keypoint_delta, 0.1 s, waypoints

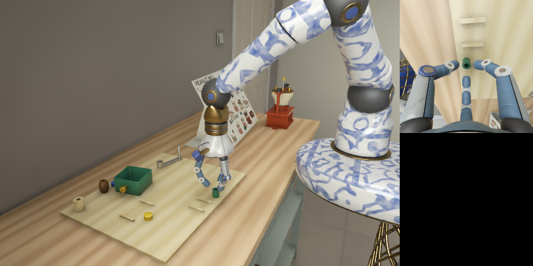R 38 418 719, 0 100 0, -44 0 90, 33, tips 0 -24 147, 21 12 147, -21 12 147. Base. Camera 475, -1 35 94, 100 2 0

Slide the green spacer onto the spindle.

R500509501501500493498501501t500500500i501500500m501499500 B500500500
